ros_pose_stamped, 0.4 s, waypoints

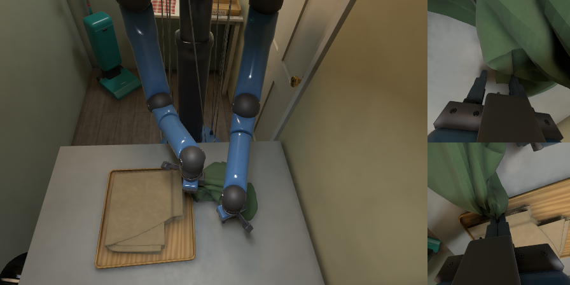R 541 -58 102, 0 0 -100, 99 -17 0, 5. L 632 90 17, -3 10 -99, -31 95 11, 47. Base. Camera 898 -102 937, -55 15 -82, 12 99 10
right_pose: {position: {x: 0.5406, y: -0.0578, z: 0.1015}, orientation: {x: -0.766, y: -0.643, z: 0.002, w: 0.001}}
right_gripper: {position: 0.0054}
left_pose: {position: {x: 0.6321, y: 0.0903, z: 0.0172}, orientation: {x: 0.156, y: -0.986, z: -0.053, w: 0.007}}
left_gripper: {position: 0.0467}
base: {forward: 0.0000, left: 0.0000, turn_left: 0.000}

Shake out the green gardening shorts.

right_pose: {position: {x: 0.5408, y: -0.0580, z: 0.1016}, orientation: {x: -0.765, y: -0.644, z: 0.002, w: 0.001}}
right_gripper: {position: 0.0000}
left_pose: {position: {x: 0.6303, y: 0.0896, z: 0.0122}, orientation: {x: 0.156, y: -0.986, z: -0.050, w: 0.010}}
left_gripper: {position: 0.0405}
base: {forward: 0.0001, left: 0.0000, turn_left: 0.000}
